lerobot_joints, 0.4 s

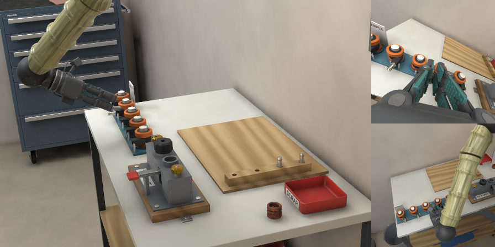R joints 100 1 44 127 -151 -96 139, 581 70 113, 86 -5 -51, 2 -99 12, 10. Torso joints 810. Camera 311 -1546 686, 28 88 -38, 95 -32 -6
{"j1.pos": 100.0, "j2.pos": 0.9, "j3.pos": 44.1, "j4.pos": 127.4, "j5.pos": -151.1, "j6.pos": -96.1, "j7.pos": 139.3, "grip.pos": 9, "t1.pos": 809.9}

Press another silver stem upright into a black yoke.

{"j1.pos": 95.6, "j2.pos": -5.5, "j3.pos": 41.1, "j4.pos": 123.8, "j5.pos": -154.0, "j6.pos": -102.0, "j7.pos": 151.1, "grip.pos": 0, "t1.pos": 812.1}
